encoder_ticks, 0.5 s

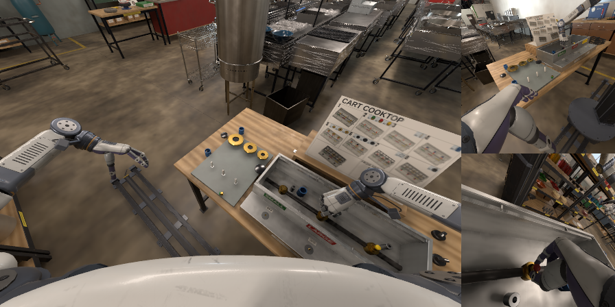R joints 13 76 -47 93 112 -67 -111, 324 -399 863, -1 0 -100, -31 95 0, 4, tips 16 33 124, 16 60 125, 7 45 63, -10 41 57, -22 41 52. L joints 38 67 -43 77 119 -87 -52, 442 391 1012, -44 -23 -87, -47 88 0, 96, tips 15 12 123, 21 -106 124, 4 -106 125, -13 -107 122, -28 -104 102. Torso joints 819. Base. Head 0 52. Camera 125 0 1523, 62 0 -79, 0 -100 0
2200,2910,1517,3112,3327,1281,783,4,16,33,124,16,60,125,7,45,63,-10,41,57,-22,41,52,2479,2810,1564,2926,3403,1056,1453,96,15,12,123,21,-106,124,4,-106,125,-13,-107,122,-28,-104,102,819,0,0,2048,2047,2639

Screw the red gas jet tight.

2079,3007,1527,3181,3479,1566,918,11,17,28,124,15,66,126,7,45,64,-10,41,57,-22,41,52,2479,2811,1564,2927,3402,1056,1454,96,15,12,123,21,-106,124,4,-106,125,-13,-107,122,-28,-104,102,819,0,0,2048,2047,2639
